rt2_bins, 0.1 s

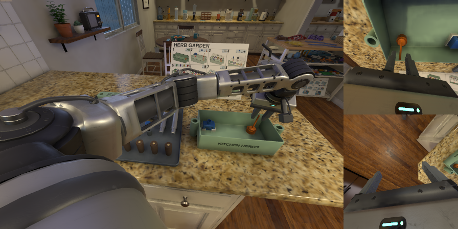R 380 -320 340, 0 0 -100, 0 100 0, 110. L 614 110 98, 30 14 -94, -41 91 0, 26. Base. Head 46 40. Camera 99 61 437, 53 55 -64, 72 -69 0

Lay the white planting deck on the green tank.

0 128 128 128 128 128 128 0 123 135 138 127 129 132 195 128 128 128 128 128
